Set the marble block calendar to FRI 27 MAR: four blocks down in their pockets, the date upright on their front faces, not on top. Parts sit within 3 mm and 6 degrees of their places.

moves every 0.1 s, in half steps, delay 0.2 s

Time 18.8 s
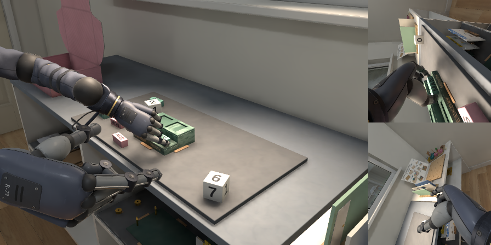C526 R481554337554517583578528444060t515495624i515597625m507543575r490540567l479539560e404613324 L481611451555567550434499575034t514487625i515421625m506455563r490457556l478458551e381575499

R495504550490464502500t500510501i500492501m500500498r500500499l500501499 L500498502t500504500i500497500
R495504554490464502500t500499499i500505499m500500501r500500501l500500501 L500496500t500509500i500491500m500501505r500502503l500502504
R494506556490462500500i500505499 L498494498m500502507r500502506l500501503
R494508558490462500500 L494492494m500501507r500502506l501502505
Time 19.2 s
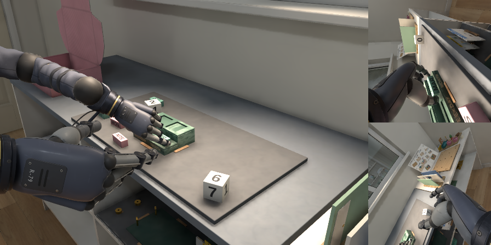C526 R479555348529525593590526465049t515502626i515589626m506543573r490540566l478539559e407610319 L481611451555567550434498575043t514493625i515415625m506456565r490458557l478459552e381574499

R494510558490464500500 L490482492t501501500m500500506r500500502l500500503
R494510558488464498500 L488470492500498500500r500500502l500500503
R494510558488464498500 L480460495496494504500r500501503l500500502
R494512558490464498500 L472456503492488510500
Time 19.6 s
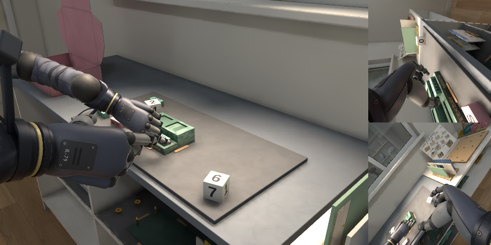C526 R477558361503532595597523489056t515498625i515595625m506543574r490540566l478539560e412607317 L479607450555567550434498575049t515498625i515410625m506457573r490459562l478460557e381573500

R494514558490464496500 L457452525488482514500m500500501r500500502l501500501
R494512558490464496500 L445450547484480516500l501500501
R494512560490466496500 L440456560482478516500r500500501e463474549
R494514560492466494500 L440462566482478516500l500501501
